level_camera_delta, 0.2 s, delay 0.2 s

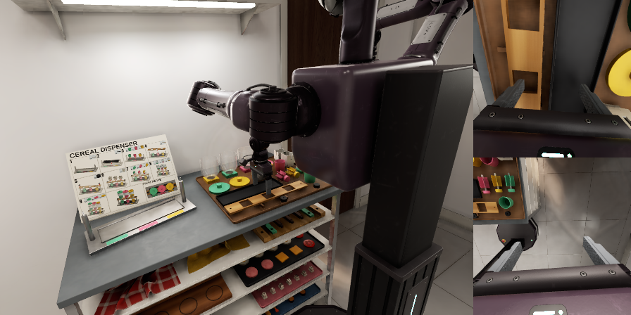R 551 144 1088, 0 100 0, 85 0 52, 110. L 71 511 935, 0 100 0, -46 0 89, 98. Base. Camera 1355, -3 36 93, 100 8 0

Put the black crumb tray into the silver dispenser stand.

R500500500 L481499536500500500500 B500500500
